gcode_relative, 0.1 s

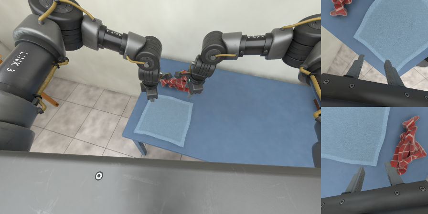R 542 -122 192, 18 9 -98, 96 20 19, 50. L 505 70 192, 19 4 -98, -96 -20 -20, 50. Base. Head 3 60. Camera 117 4 745, 50 3 -87, 5 -100 0

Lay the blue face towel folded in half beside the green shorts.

T1 G91 G1 X-10.1 Y-2.7 Z-7.2 A-0.1 B1.0 C-2.0 S53.1
T2 G91 G1 X-0.2 Y0.2 Z-7.3 A-0.1 B1.0 C-2.4 S52.8
